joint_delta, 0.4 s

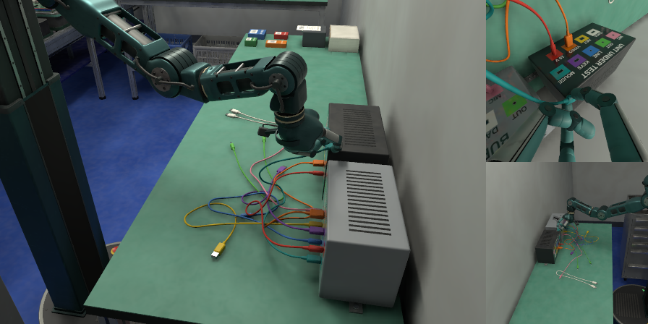R joints 19 56 51 8 -103 -60, 705 -96 1005, 56 52 -65, 47 45 76, 25, tips 0 29 106, 14 8 152, -14 8 152. Torso joints 691. Base. Camera 660 -893 1488, -15 82 -56, 98 18 -1

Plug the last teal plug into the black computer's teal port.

R498500488496506502498i499499501m500500501 B500500500
